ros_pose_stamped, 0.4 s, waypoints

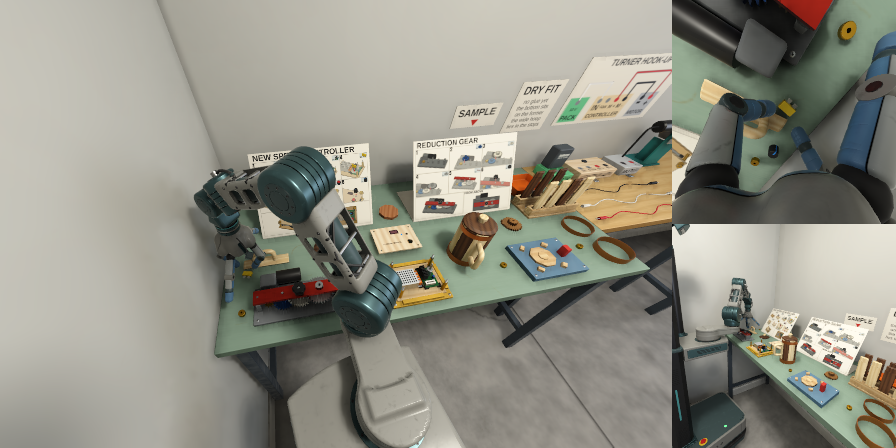R 539 230 61, 0 0 -100, 42 91 0, 37, tips 0 -28 157, 125 0 137, 0 28 158, -125 0 138. Base. Camera 15 133 698, 65 -26 -71, -37 -93 0
pose: {position: {x: 0.5388, y: 0.2300, z: 0.0609}, orientation: {x: -0.216, y: -0.976, z: 0.000, w: 0.001}}
gripper: {position: 0.0368}
thumb: {thumb_x: 0.0000, thumb_y: -0.0280, thumb_z: 0.1573}
index: {index_x: 0.1246, index_y: 0.0000, index_z: 0.1375}
middle: {middle_x: 0.0000, middle_y: 0.0279, middle_z: 0.1577}
ring: {ring_x: -0.1246, ring_y: 0.0000, ring_z: 0.1375}
base: {forward: 0.0000, left: 0.0000, turn_left: 0.000}

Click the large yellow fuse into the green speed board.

pose: {position: {x: 0.5403, y: 0.2362, z: 0.0326}, orientation: {x: -0.216, y: -0.976, z: 0.000, w: 0.001}}
gripper: {position: 0.0374}
thumb: {thumb_x: 0.0000, thumb_y: -0.0282, thumb_z: 0.1572}
index: {index_x: 0.1245, index_y: 0.0000, index_z: 0.1376}
middle: {middle_x: 0.0000, middle_y: 0.0275, middle_z: 0.1570}
ring: {ring_x: -0.1245, ring_y: 0.0000, ring_z: 0.1376}
base: {forward: 0.0002, left: 0.0000, turn_left: 0.000}
